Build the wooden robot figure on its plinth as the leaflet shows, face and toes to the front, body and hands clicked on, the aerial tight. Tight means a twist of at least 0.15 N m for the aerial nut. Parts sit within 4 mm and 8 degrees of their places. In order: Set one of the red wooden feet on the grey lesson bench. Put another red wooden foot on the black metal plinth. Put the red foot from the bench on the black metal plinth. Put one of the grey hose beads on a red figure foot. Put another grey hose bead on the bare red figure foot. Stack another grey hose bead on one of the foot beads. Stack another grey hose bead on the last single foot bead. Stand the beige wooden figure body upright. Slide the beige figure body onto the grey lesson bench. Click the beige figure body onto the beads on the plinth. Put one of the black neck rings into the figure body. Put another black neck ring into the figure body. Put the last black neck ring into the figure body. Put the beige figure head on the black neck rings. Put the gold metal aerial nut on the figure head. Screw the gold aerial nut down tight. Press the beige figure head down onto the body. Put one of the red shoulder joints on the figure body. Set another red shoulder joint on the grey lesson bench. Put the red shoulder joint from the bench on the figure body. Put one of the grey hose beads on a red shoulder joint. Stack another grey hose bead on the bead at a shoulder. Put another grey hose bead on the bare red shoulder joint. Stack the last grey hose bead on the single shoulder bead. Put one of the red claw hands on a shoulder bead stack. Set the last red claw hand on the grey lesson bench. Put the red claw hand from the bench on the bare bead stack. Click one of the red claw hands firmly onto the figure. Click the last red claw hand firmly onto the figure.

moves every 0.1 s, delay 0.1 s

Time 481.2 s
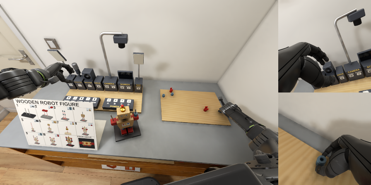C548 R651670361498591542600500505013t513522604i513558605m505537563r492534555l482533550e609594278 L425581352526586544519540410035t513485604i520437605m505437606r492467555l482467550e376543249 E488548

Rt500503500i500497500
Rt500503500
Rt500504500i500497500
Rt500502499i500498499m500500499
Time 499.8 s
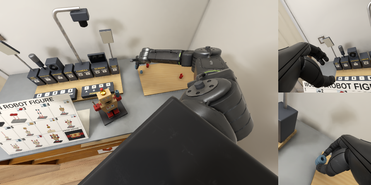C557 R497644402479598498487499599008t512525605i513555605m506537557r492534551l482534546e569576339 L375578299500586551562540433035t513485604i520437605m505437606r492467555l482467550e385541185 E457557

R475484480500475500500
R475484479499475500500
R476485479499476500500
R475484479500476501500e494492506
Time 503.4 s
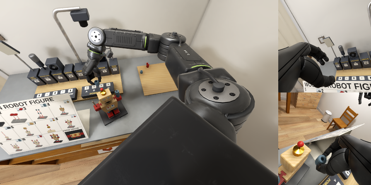C557 R450607337513598484423500436008t513525605i513555605m506537557r492535550l482534546e534568349 L375578299500586551562540433035t513485604i520437605m505437606r492467555l482467550e386541185 E457557

R490486468499475500500e467483499
R489488467499475500500e466484497
R489493467499476500500e464486495
R489500467500476500500e465488493
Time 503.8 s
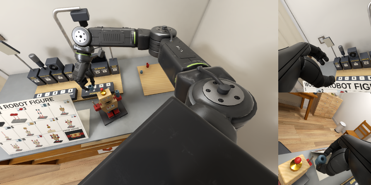C557 R446603327517598488445500417008t513525605i513555605m506537557r492535550l482534546e524562349 L375578299500586551562540433035t513485604i520437605m505437606r492467555l482467550e386541185 E457557

R491509471500477500500e466490492
R494518477500478500500e467492491
R496524485500483500500e475493492
R499525491e482497494
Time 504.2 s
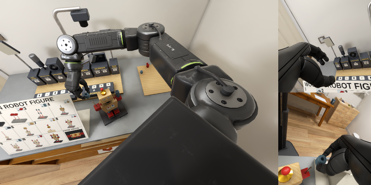C557 R443606318520598493468500405008t513525605i513555605m506537557r492535550l482534546e514558347 L375579299500586551562540433035t513485604i520437605m505437606r492467555l482467550e386541185 E457557

R500518496500496501500e491498497
hold
hold
R502500500
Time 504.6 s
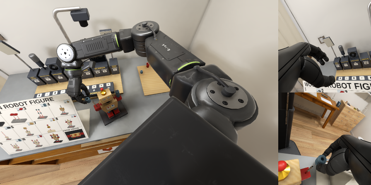C557 R442612317520598494474500403008t513525605i513555605m506537557r492535550l482534546e510557346 L375578299500586551562540433035t513485604i520437605m505437606r492467555l482467550e386540185 E457557

hold
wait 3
R503500500
hold
hold
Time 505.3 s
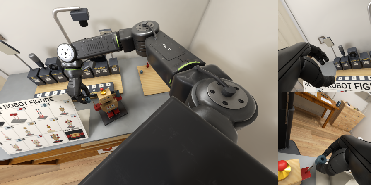C557 R442612317520598494474500404008t513525605i513555605m506537557r492535550l482534546e510557346 L375578299500586551562540433035t513485604i520437605m505437606r492467555l482467550e386541185 E457557

hold
hold
R505501503501500498500
R508503506501500496500e496496499
R508506506501500496500e495495499
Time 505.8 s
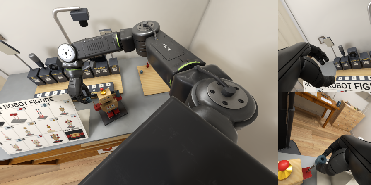C557 R443612317521598495474500404008t513525605i513555605m506537557r492535550l482534546e510557346 L375578299500586551562540433035t513485604i520437605m505437606r492467555l482467550e386541185 E457557

R505507503e496494499
R503509501e495496499
R502508500e495497499
R501508500e494498498
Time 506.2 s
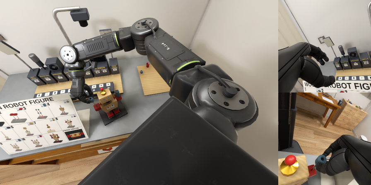C557 R444615319524597495474501403008t513525605i513555605m506537557r492535550l482534546e509555346 L375578299500586551562540433035t513485604i520437605m505437606r492467555l482467550e386540185 E457557

R502509500e494499498
R502511499
R502514499
R502522499
